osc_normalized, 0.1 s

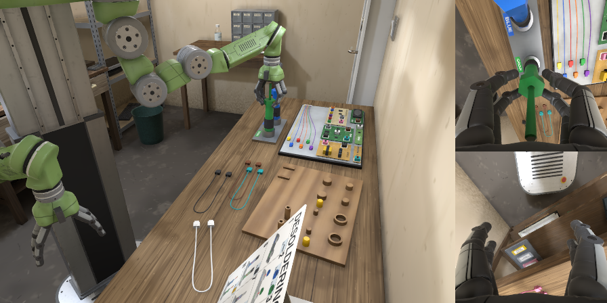R 272 -145 842, 0 0 -100, 9 100 0, 126, tips 18 -74 147, 18 74 147, -18 74 147, -18 -74 147. L 232 681 960, -1 0 -100, 97 22 -1, 37, tips 21 25 145, 18 -28 146, -18 -22 145, -18 25 146. Base. Camera 959 -232 1427, -63 58 -51, 69 72 -3

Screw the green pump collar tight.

[0.000, 0.000, 0.000, 0.000, 0.000, 0.000, -1.00, 0.000, 0.000, 0.000, 0.000, 0.000, 0.000, 0.000, 0.000, 0.000, 0.000, 0.000, 0.000, 0.000, 0.000, 0.000, 0.000, 0.000, 0.000, 0.03, -0.004, -0.017, 0.002, 0.000, 0.010, 0.001, 0.000, 0.018, 0.005, 0.000, -0.020, 0.002, 0.000, 0.000, 0.000]
